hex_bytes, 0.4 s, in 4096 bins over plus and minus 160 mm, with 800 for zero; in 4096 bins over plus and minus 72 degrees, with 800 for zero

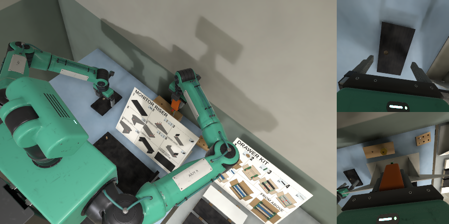R 195 1078 666, 1 100 1, 75 0 -66, 42. L -188 1321 804, 1 100 0, 81 -1 -59, 110. Base. Camera 1378, 12 86 49, 99 -14 0

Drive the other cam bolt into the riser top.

8D1CA18938008077FEB587FF8017FF80080080000B800800800
